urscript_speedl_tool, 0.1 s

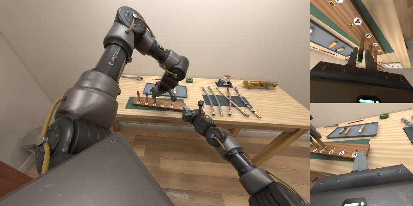R 187 501 537, -20 33 92, 98 0 21, 0. L 6 451 600, -31 82 48, -84 -1 -54, 23. Camera 535, 0 65 76, 100 0 0

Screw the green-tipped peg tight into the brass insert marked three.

speedl(in_tool([0.000, 0.000, 0.000, 0.00, 0.00, 0.00]), a=5) # right
rq_move(255) # right
speedl(in_tool([-0.010, -0.003, 0.004, 0.00, 0.57, 0.01]), a=5) # left
rq_move(202) # left
